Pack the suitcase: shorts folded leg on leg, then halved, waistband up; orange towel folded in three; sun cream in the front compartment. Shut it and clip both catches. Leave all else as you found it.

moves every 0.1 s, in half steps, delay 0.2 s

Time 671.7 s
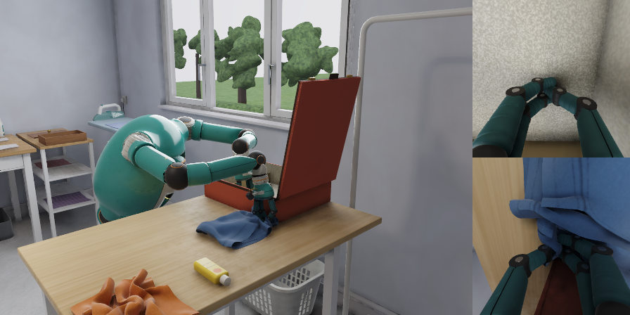C515 R527653589520596478430529565000t500505642i512517643m488508649e449604571 L507656654510599488424499435000t500497640i512500644m488507640e512604735

R502504500
hold
hold
R502504500498500504500
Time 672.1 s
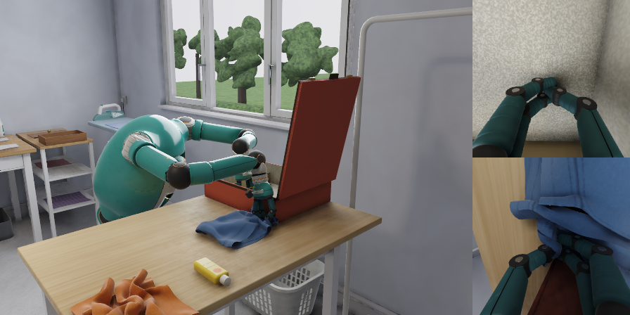C515 R527653589519595474431531565000t500505642i512517643m488508649e450603572 L507656654510599488424499435000t500497640i512500644m488507640e512604735

hold
R504504500496500504500
R504506498496500506500
hold
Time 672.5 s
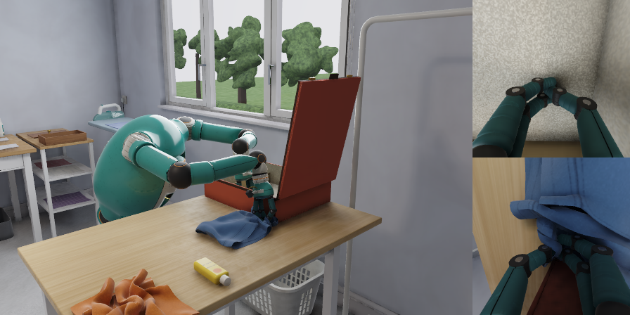C515 R527653589516595472430531565000t500505642i512517643m488508649e451603573 L507656654510599488424499435000t500497640i512500644m488507640e512604735

hold
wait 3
R502504498498500502500
R502504500496500504500
R502504500496500504500
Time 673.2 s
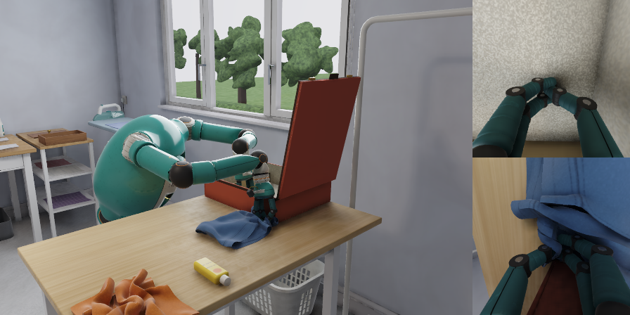C515 R527653589515595472430530565000t500505642i512517643m488508649e452603574 L507656654510599488424499435000t500497640i512500644m488507640e512604735

R502504498496500504500
hold
R504504498498500502500
hold
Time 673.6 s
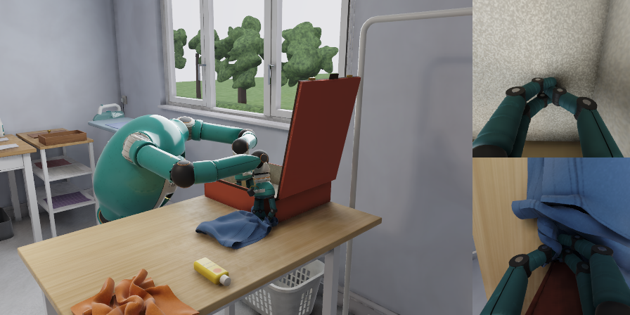C515 R527653589513594469429530564000t500505642i512517643m488508649e453603575 L507656654510599488424499435000t500497640i512500644m488507640e512604735

hold
R502504498498500502500
R502504500496500504500
R502504500496500506500
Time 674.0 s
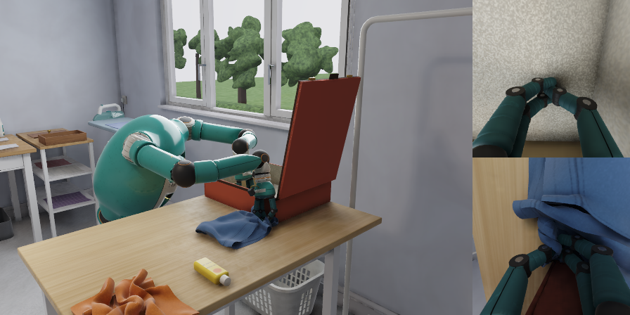C515 R527653589512594469429530564000t500505642i512517643m488508649e454603575 L507656654510599488424499435000t500497640i512500644m488507640e511604735

hold
R504504498498500502500
R504504498498500502500
hold
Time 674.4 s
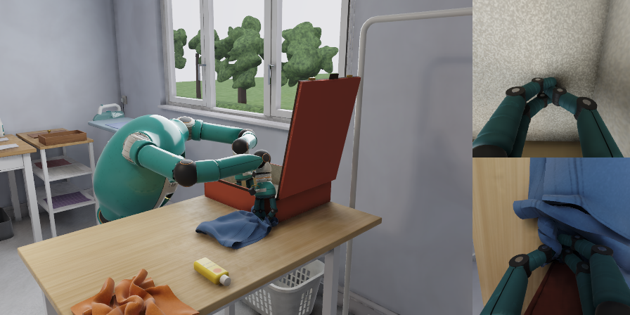C515 R527653589510594467428530563000t500505642i512517643m488508649e455603576 L507656654510599488424499435000t500497640i512500644m488507640e512604735

hold
hold
R502504500498500502500
R502504500496500504500
hold
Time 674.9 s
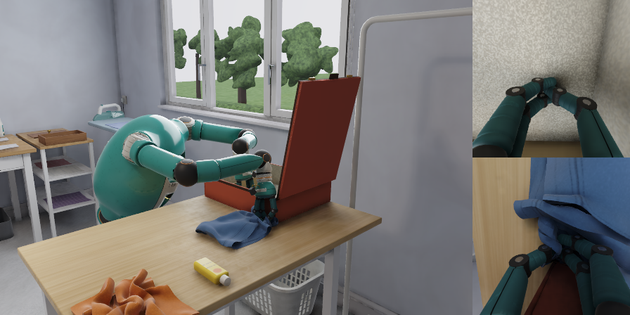C515 R527653589509594466428529563000t500505642i512517643m488508649e455602577 L507656654510599488424499435000t500497640i512500644m488507640e512604735

hold
R504506498498500502500
R504506498498500504500
R504506500496500504500
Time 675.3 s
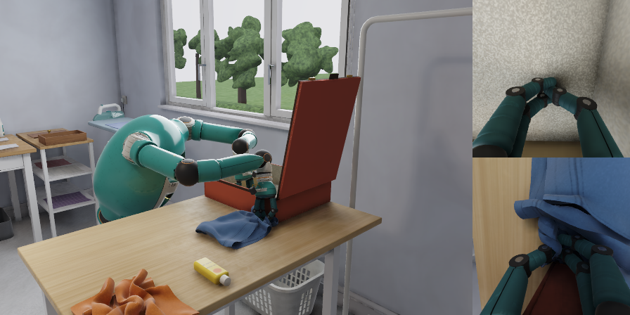C515 R527653589508593465427529562000t500505642i512517643m488508649e456602578 L507656654510599488424499435000t500497640i512500644m488507640e512604735

R504506500496500504500
hold
R504506500m500471484
hold
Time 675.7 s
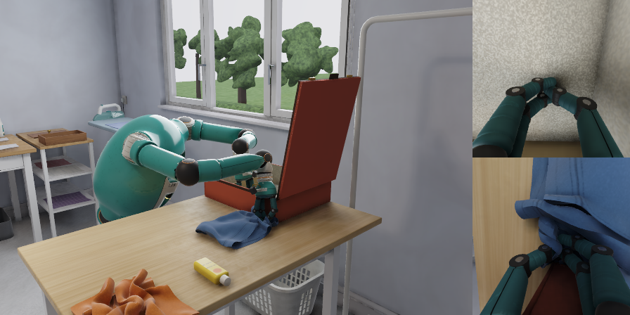C515 R527653589507593464427529562000t500505642i512518644m488508649e456602578 L507656654510599488424499435000t500497640i512500644m488507640e512604735

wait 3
R504506500498502504500
hold
R502504498496502504500
R498502496494502506500
R496502494494502508500
